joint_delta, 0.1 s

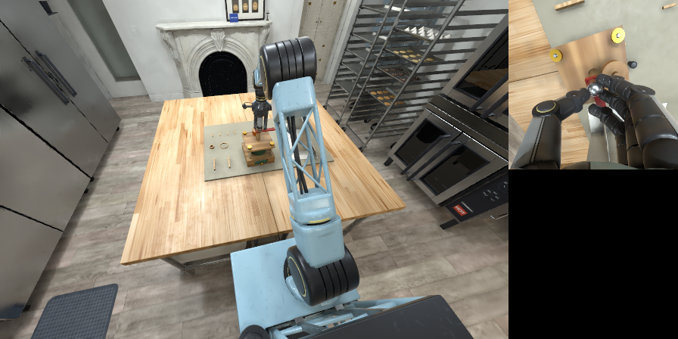R joints -4 41 -11 80 8 60 9, 837 -38 1160, 0 0 -100, 95 -31 0, 13, tips 0 -17 175, 30 12 177, 0 19 179, -30 2 173. Torso joints 645. Base. Camera 14 186 1792, 62 -14 -77, -22 -98 0

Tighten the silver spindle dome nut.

R490501484499513502563487t500525487i500486494m500480493r500500500 B500500500
